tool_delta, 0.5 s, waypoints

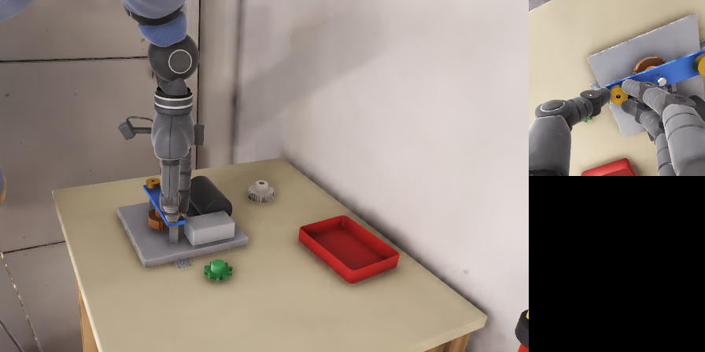R -126 429 753, 0 100 0, -7 0 100, 14, tips 0 -20 176, 15 16 177, -15 17 178. Camera 1371, 3 43 90, 100 -8 0

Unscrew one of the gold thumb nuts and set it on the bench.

R498501500500501393487t500518493i500487495m500485494
